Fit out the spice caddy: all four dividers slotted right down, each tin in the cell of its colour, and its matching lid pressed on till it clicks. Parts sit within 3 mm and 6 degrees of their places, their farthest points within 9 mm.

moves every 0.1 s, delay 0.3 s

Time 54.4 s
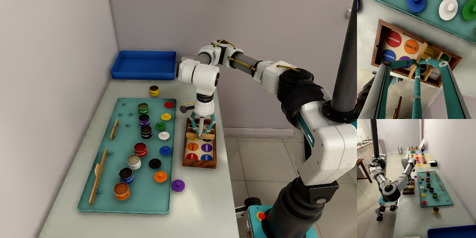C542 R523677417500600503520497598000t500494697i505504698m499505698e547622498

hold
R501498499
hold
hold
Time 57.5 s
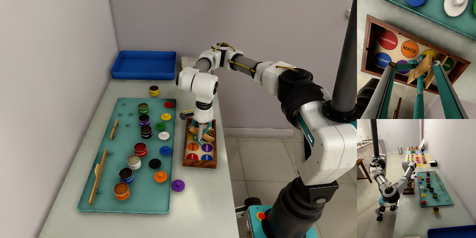C542 R523685418500600503520497598026t500514691i491483690m526500687e549626499

R500493499i521519508
R500494499i513516506m480506507
R500494499t500490503i506511503m488500503
R501494499t500495502i502510502m491497502
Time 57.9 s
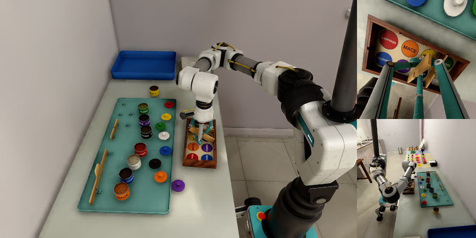C542 R523684418500600503520497598007t500503694i503487694m510508693e549626499

R501493499t500497501i499508501m491494501
R501493499t500500501i498504500m498496500
R501494499t500501500i498500500m501498500
R501495499
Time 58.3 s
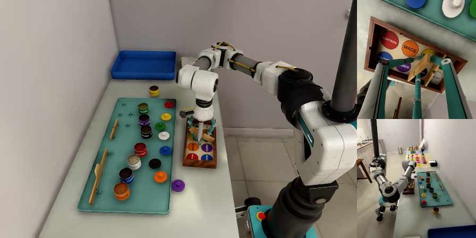C542 R523682418500600503520497598020t500484699i516505699m488511700e549625499

R501495499i499499500
R501495499
R501495499
hold
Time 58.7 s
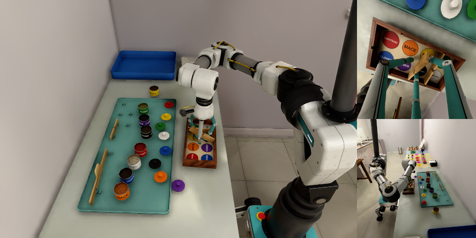C542 R523681418500600503520497598019t500485700i513509700m486507700e548624499

R501496498
hold
hold
R500498499
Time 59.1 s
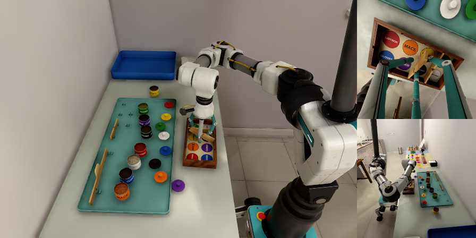C542 R523679418500600503520497598018t500485700i513508700m486507700e548624499

hold
hold
hold
hold
R500496499499498500500t500499500i501500500m500501500
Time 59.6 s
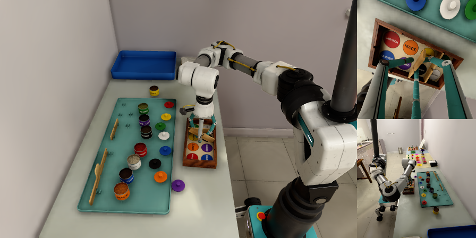C542 R523679418500600503520497598018t500485700i513508700m486507700e548624498

R498493500499495500500
R496488500498493500500
R495485500498492500500
R494484500499493500500
R494485500499494500500
R495487499
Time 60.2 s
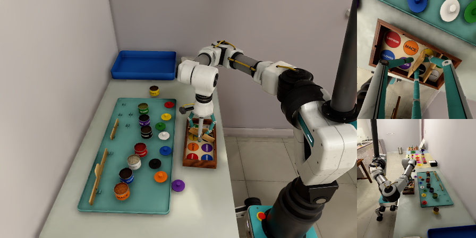C542 R522677418500600502516498599020t500484700i514508700m486508700e548623499

R497489499
R498493499
hold
hold
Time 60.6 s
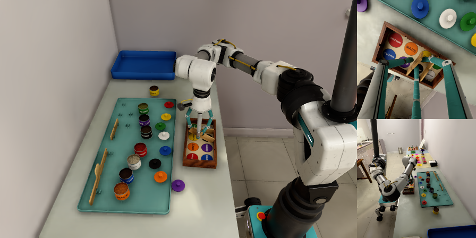C542 R520673418500600500509500600020t500484700i514508700m486508700e548622499

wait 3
Rt500506500i495497500m505497500
hold
Rt500506500i495497500m505497500
Rt500506500i495497500m505497500
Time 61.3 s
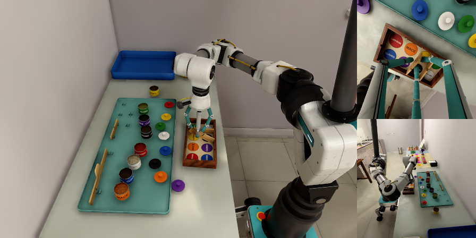C542 R519671418500600500508500600020t500484700i514508700m486508700e548621498

Rt500501499i495497499m506496499
Ri499499499m506496499
Rt500509496i492494496m508494496
Rt500519494i485490493m514490493
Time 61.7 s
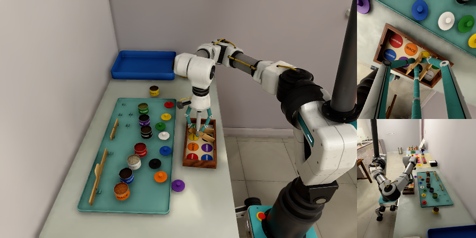C542 R519671418500600500508500600008t500490700i509505700m491506700e548621498

Rt500523491i476486488m522486487
Rt500521492m522485487
Ri478485488m522484487
Rt500519492m521485488
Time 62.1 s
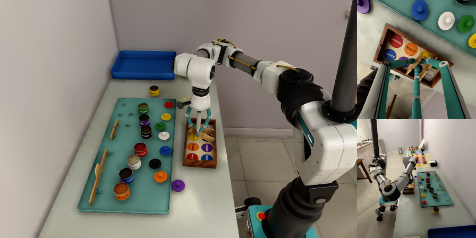C542 R519671418500600500508500600002t500491699i505504699m496504699e548621498

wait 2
Rt500520492
R500500499
R500502499
R499505499
R499506499
R499507499
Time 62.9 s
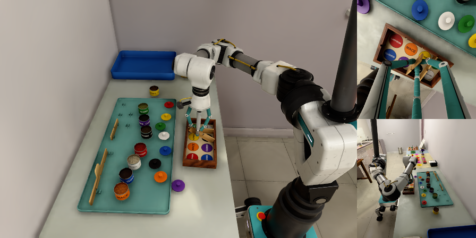C542 R519672418500600500508500600000t500492699i504505699m497504699e548621498

R500506499
R500506499
R500505499
R501505499
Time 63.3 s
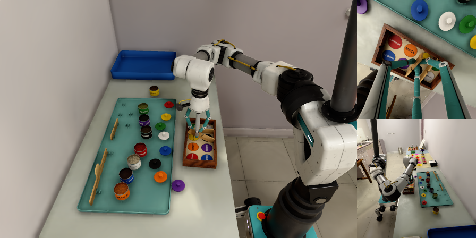C542 R518674418500600500508500600000t500492699i504505699m497504699e548622498

R501503499
hold
hold
hold
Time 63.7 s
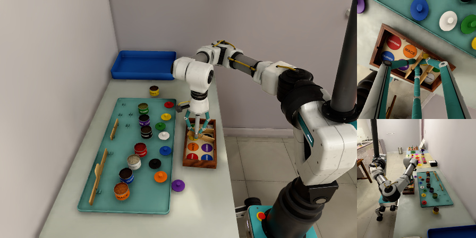C542 R518676418500600500508500600000t500492699i504505699m497504699e548623498

R501500499
R501501499
R501502499
R501503499
R501503499
R501503499e504498502
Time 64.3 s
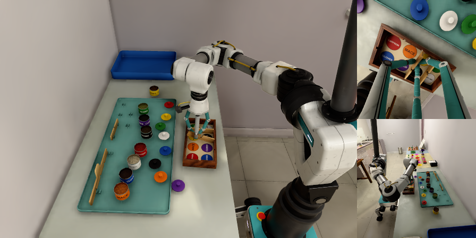C542 R518676418500600500508500600000t500492699i504505699m497504699e548623499

R501502499
R501502499
R501502499
R501502499
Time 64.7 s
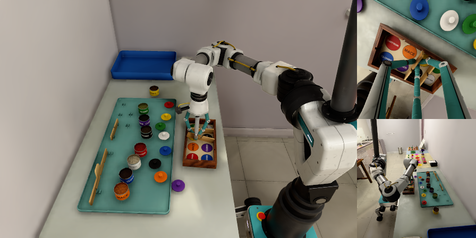C542 R518678418500600500508500600000t500492699i504505699m497504699e548624499

hold
hold
R501500499
R501502499
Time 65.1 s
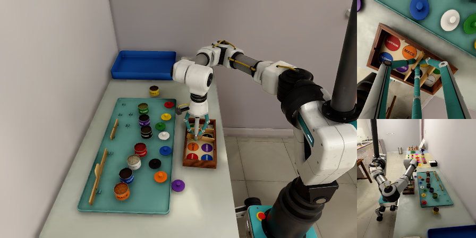C542 R518679418500600500508500600000t500492699i504505699m497504699e549623499

R501503499
R501505499
R501506499
R501499499
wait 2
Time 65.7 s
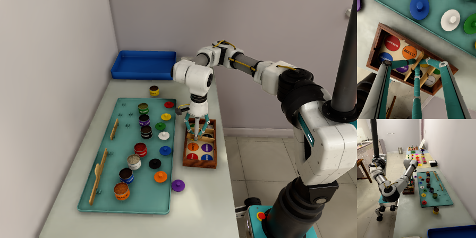C542 R518679418500600500508500600000t500492699i504505698m497504698e549624499

hold
hold
hold
hold
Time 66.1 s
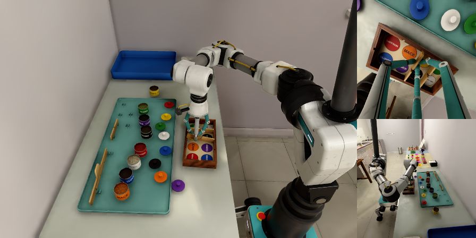C542 R518679418500600500508500600000t500492699i504505698m497505699e549624499

R501500498
hold
hold
R501500498
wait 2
Rt500528487i469480481m531479481
R501500499t500531485i464477477m535477477
Rt500532485
R501501499m535476477
R501502499
R501503499
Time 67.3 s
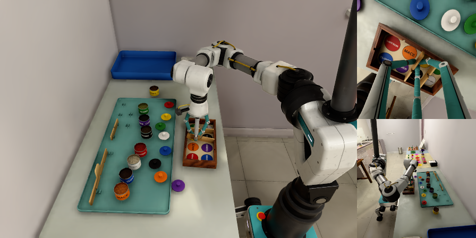C542 R518679418500600500508500600000t500493698i504505698m497505698e548624499

R501504499
R501506499
R501508500
R501499499
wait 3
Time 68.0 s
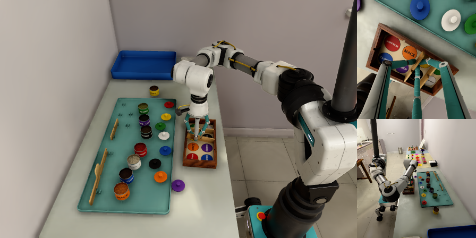C542 R518679418500600500508500600000t500494698i504505698m497505698e549624499

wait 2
R501500500
hold
R501501500
R501501501
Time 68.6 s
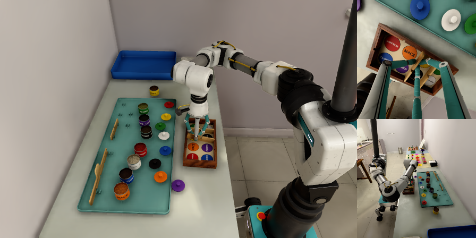C542 R518679418500600500508500600000t500494698i504505698m497505698e549624499

hold
hold
hold
R501501500
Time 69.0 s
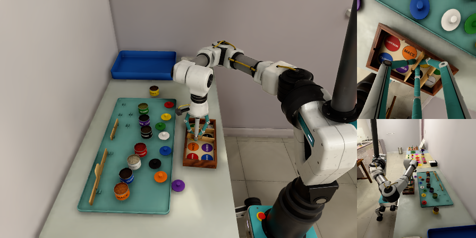C542 R518679418500600500508500600000t500493698i504505698m497505698e549624499

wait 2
R501500500t500516493i481487490m519487490
R501498499t500499500i500500501m500500501
Ri501500500m499500500
Rt500499500i501501500m499501500
Rt500499500i501500499m499500499
Rt500498499i501501499m499501499
Rt500491500i508503500m491504500
Rt500490501i511504501m488504501
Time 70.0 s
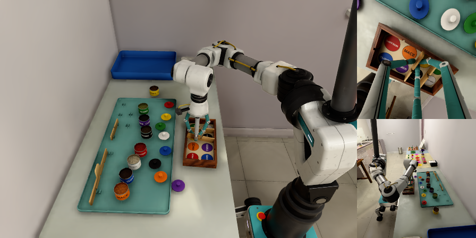C542 R518679418500600500508500600004t500491699i506506699m495506700e549624499

Rt500493501i508502501m491502501
hold
Ri501500500
hold
hold
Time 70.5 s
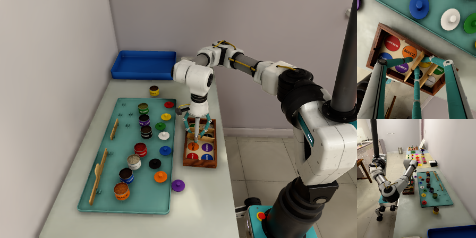C542 R518679418500600500508500600025t500481699i516510699m484510700e549624499

R500495499
R499490499
R498481499
R497475499
R497475499
R497480499
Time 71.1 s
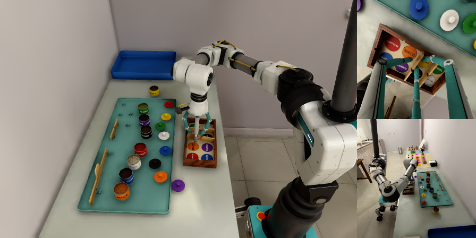C542 R518678418500600500508500600026t500481699i517510699m484510700e549623499

hold
hold
R500497499
hold
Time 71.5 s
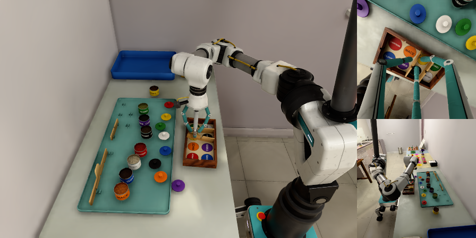C542 R516671418500600500508500600026t500481699i517510699m484510700e547621498

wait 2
R499499498t500504500i496497500m504497500
R496500498
R494500498m504497500
R493500499t500504500i496498500m505497500
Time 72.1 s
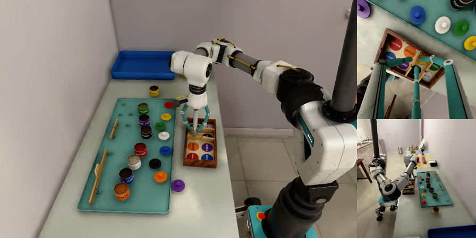C542 R516670418500600500508500600026t500481699i517510699m484510700e547621498

Ri496498500m505497500
R498499499t500504500i496498500
Rt500504500i497498500
Rt500504500
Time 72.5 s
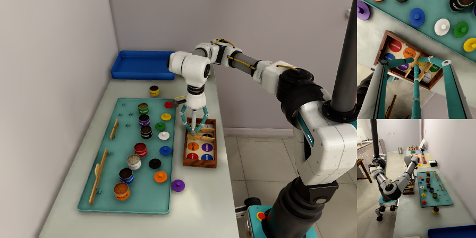C542 R514670418500600500508500600015t500485699i512507699m489506700e546621497

Rt500506498i491495497m510494496
Rt500501500i499500500m501500500
Rm498501501
Rt500499501
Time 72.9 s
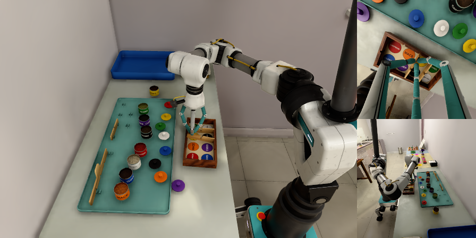C542 R514670418500600500508500600005t500491699i508505699m493504700e546621497

Rm499501500
hold
R501500498
R501502498
R501504498
R501504499
R501505499
